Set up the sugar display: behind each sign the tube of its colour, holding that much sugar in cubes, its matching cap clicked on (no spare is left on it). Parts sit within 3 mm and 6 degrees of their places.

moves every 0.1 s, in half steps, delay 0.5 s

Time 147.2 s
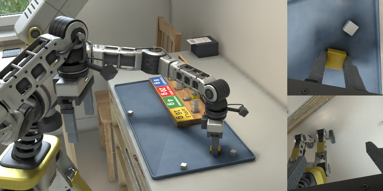C526 R458613443500600500485500401110e412592399 L546689525500600500479500402031e499629580

L485440591502472501500
L483446591502472501500
L485452587500474500500e467478568
L487468577499476502500e469482557
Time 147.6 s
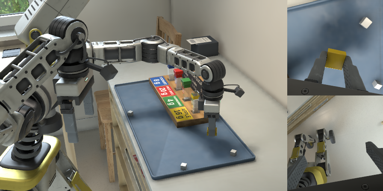C526 R458613443500600500485500401110e412592399 L544676537501600500483500401031e498623593

L488484569501480503500
L487500571502482501500
L487506577500484500500
L489508567500490500500
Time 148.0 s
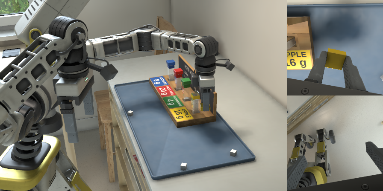C526 R458613443500600500485500401110e412592399 L541663556501600500503500400031e493618610

L490508548500496500500
L494504524
hold
hold
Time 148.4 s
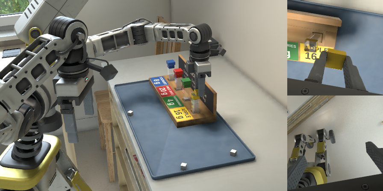C526 R458613443500600500485500401110e412592399 L538659572500600500519500402031e486616621

L503504499
L503510499
L500520500
L500524500
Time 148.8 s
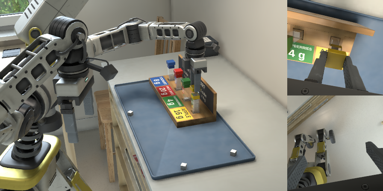C526 R458613443500600500485500401110e412592399 L536660583500600500524499403031e480618628

L500516500
L500508500
hold
hold
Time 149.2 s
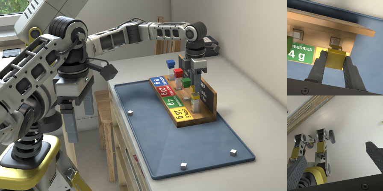C526 R458613443500600500485500401110e412592399 L536661583500600500524500403031e481618628

L500510500
L500520500
L500528500
L502534501
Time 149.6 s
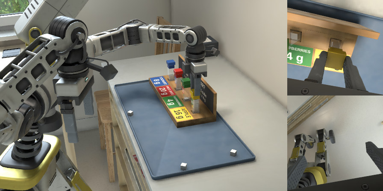C526 R458613443500600500485500401110e412592399 L536665583500600500524500403031e480619628

L502536501
hold
hold
L500512500
L500492500
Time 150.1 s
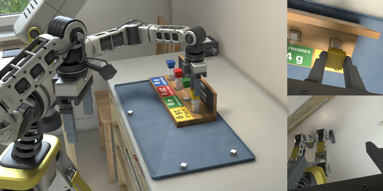C526 R458613443500600500485500401110e412592399 L536665583501600500524500403031e480619628

L500488500
hold
hold
hold
L502506501
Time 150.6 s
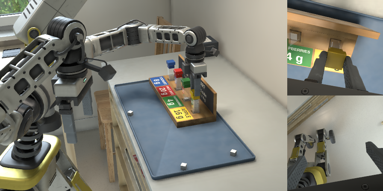C526 R458613443500600500485500401110e412592399 L536665583501600500524500403031e480620628

Re499500502 L500510500500500500513e500496500
L500508500
L500502500
hold
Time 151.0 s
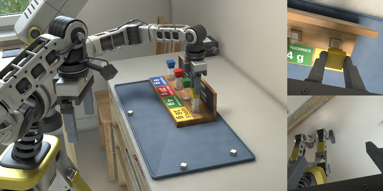C526 R458613443500600500485500401110e412592399 L536664583500600500524500403031e480619628

hold
hold
L500478500
L496454500500500500526
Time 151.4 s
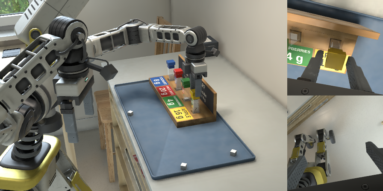C526 R458613443500600500485500401110e412592399 L536665583500600500524500403044e480619628

L478430495
L457416488
L442414484
L435422483e481462514
L445442487e483460510
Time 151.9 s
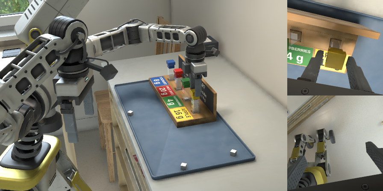C526 R458613443500600500485500401110e412592399 L536663583500600500524500403044e480618628

L460462492e486470507
L480482496e492482503
L494494498
hold
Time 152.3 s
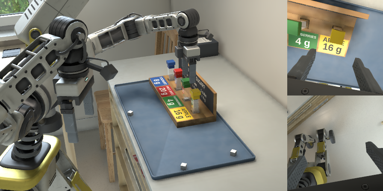C526 R458613443500600500485500401110e412592399 L528647581501600500524499403070e479613630

hold
hold
hold
hold
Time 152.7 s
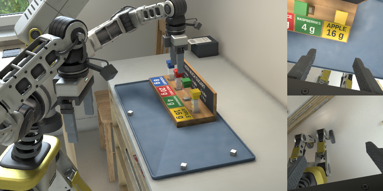C526 R458613443500600500485500401110e412592399 L519637579501600500524500403070e475606632

hold
hold
hold
hold
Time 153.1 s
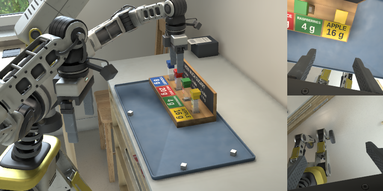C526 R458613443500600500485500401110e412592399 L519637579500600500524500403070e476606632

hold
hold
hold
hold
